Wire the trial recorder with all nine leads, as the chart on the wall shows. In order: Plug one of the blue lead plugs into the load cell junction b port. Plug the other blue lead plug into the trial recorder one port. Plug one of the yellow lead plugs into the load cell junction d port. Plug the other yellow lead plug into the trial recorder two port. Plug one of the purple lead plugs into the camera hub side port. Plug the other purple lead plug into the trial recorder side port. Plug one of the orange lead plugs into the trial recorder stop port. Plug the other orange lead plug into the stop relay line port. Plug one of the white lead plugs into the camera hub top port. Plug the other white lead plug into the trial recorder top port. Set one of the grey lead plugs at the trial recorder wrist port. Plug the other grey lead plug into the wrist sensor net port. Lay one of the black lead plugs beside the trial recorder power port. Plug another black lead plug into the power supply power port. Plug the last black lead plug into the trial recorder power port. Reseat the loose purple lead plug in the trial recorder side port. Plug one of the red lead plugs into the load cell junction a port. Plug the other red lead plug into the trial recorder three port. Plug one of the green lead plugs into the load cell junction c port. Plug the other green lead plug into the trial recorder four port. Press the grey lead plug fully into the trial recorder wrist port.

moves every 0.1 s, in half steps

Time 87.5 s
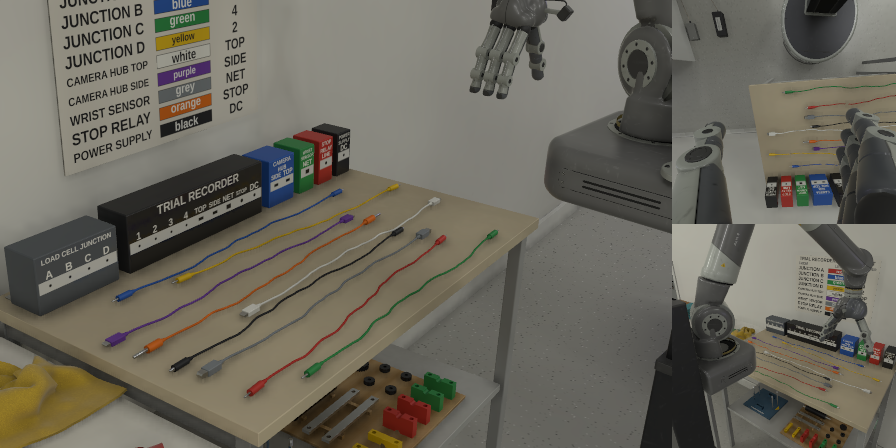C523 R589604682500600500433500426152t500408676i530590678m500590678r470590678e607479603

hold
Ri500503499r500503499
Ri500513494r500513494
Ri500520490r500520490
Ri500528483r500528483
Ri500522485r500522485
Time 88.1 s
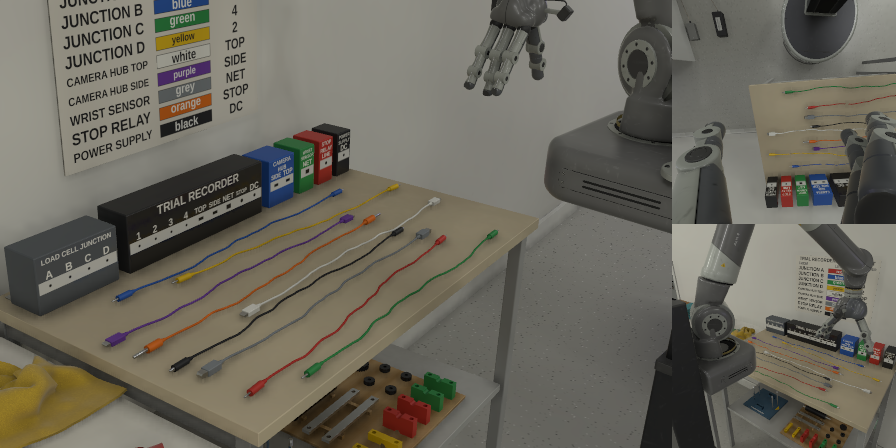C523 R589604682500600500433500426152t500407676i530615665m500590678r470615665e607479603

Ri500512491r500512491
Ri500506495r500506495
Ri500503497r500503497
Rt500501500m500499500
Rt500509500m500491500
Rt500512500m500488500
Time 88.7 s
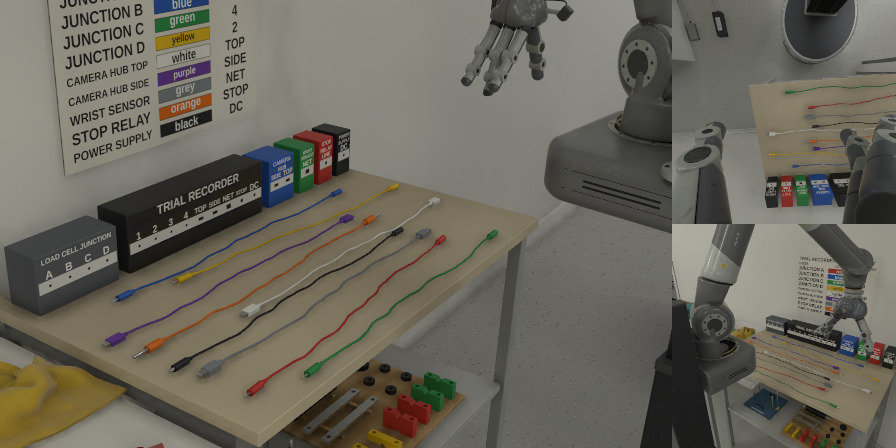C523 R589604682500600500433500426152t500410676i530621660m500587679r470621660e607479603

Rt500511499m500489499
Rt500509499m500490499
Rt500507500m500489500
Rt500507500m500488500
Rt500507500m500488500
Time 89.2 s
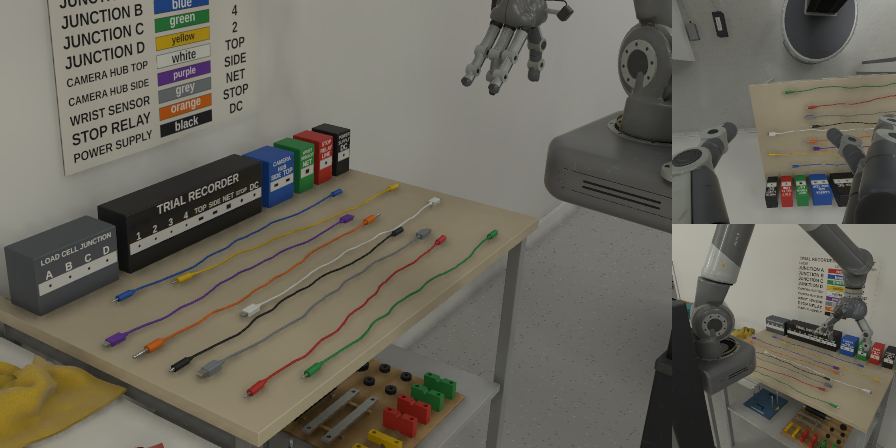C523 R589604682500600500433500426120t500425676i530621660m500568678r470621660e607479603

Rt500507500m500488500
Rt500508500m500488500
Rt500508499m500488500
Rt500509500m500488498
Rt500509500m500488492
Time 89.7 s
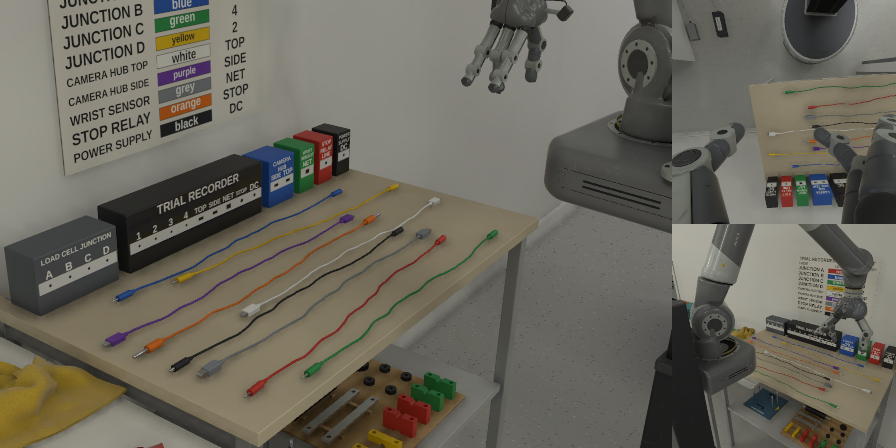C523 R589604682500600500433500426094t500434676i530621660m500552678r470621660e607479603

Rt500510500m500488487
Rt500510500m500488485
Rt500510500m500489490
Rt500509498m500489495
Rt500511490m500491498
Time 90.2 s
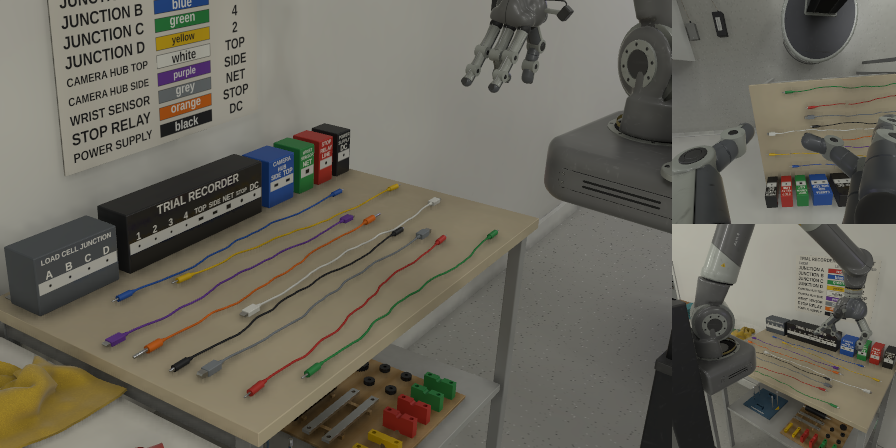C523 R589604682500600500433500426058t500449676i530621660m500530661r470621660e607479603

Rt500512486
Rt500512484m500495499
Rt500511489m500495500
Rt500509494
Rt500507499
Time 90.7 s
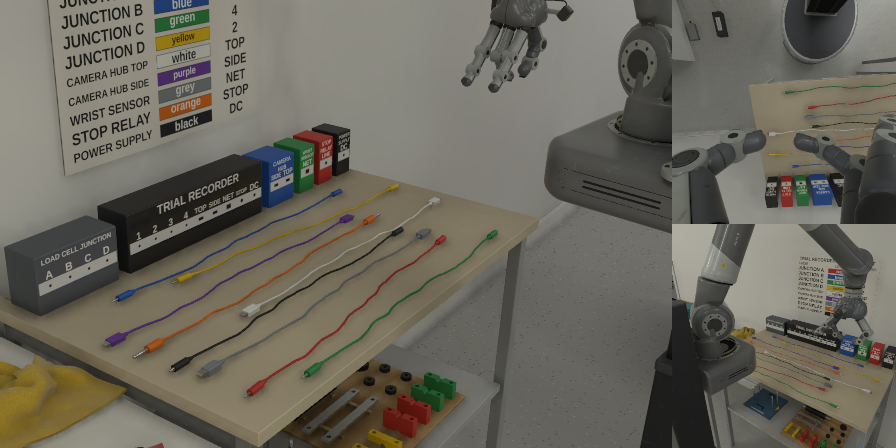C523 R589604682500600500433500426031t500467657i530621660m500521660r470621660e607479603

Rt500505501
Rt500506501
Rt500506500
Rt500505500
Rt500501499i500503497m500497499r500503497
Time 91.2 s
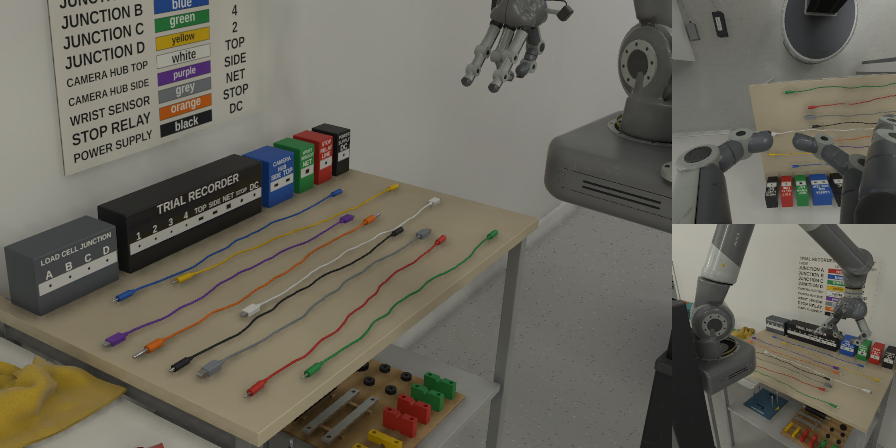C523 R589604682500600500433500426022t500475658i530621660m500521660r470621660e607479603

Rt500503498i500500499m500492496r500500499
Rt500501499i500503497m500498499r500503497
Rt500501501i500505496m500503501r500505496
Ri500508493r500508493
Ri500505496r500505496
